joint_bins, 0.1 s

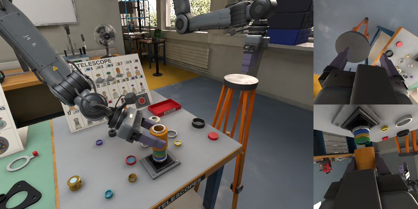R joints 8 56 -71 80 17 17 -133, 400 -290 956, 66 56 -51, -65 76 0, 54. L joints 10 -1 -8 92 0 -102 8, 487 184 1078, 0 0 -100, 0 -100 0, 94. Torso joints 724. Base. Camera 654 -563 1272, -61 63 -48, 74 68 -4

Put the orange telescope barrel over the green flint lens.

128 126 128 125 128 129 128 115 128 128 128 128 128 128 128 255 128 128 128 128
